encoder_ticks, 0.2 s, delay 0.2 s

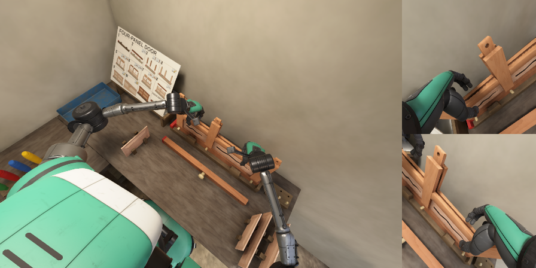R joints 78 53 -67 107 63 -73 37, 540 -164 253, -2 1 -100, 97 26 -2, 48, tips 15 15 124, 24 78 126, 6 79 126, -10 40 66, -22 39 60. L joints 71 43 -60 104 50 -80 46, 557 125 249, 2 -3 -100, -99 14 -2, 48, tips 15 -16 125, 24 -78 125, 7 -78 126, -10 -40 66, -22 -39 60. Torso joints 305. Base. Camera 139 -117 964, 45 21 -87, 59 -80 12
2934,2651,1284,3262,2762,1221,2473,48,15,15,124,24,78,126,6,79,126,-10,40,66,-22,39,60,2853,2536,1369,3237,2616,1142,2572,48,15,-16,125,24,-78,125,7,-78,126,-10,-40,66,-22,-39,60,305,0,0,2048

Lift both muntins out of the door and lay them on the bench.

2943,2523,1245,3180,2619,1149,2672,48,16,15,124,24,78,126,6,78,126,-10,40,66,-21,39,59,2862,2470,1335,3157,2551,1120,2634,48,16,-15,124,24,-78,125,6,-78,126,-10,-40,67,-21,-39,60,306,0,0,2048
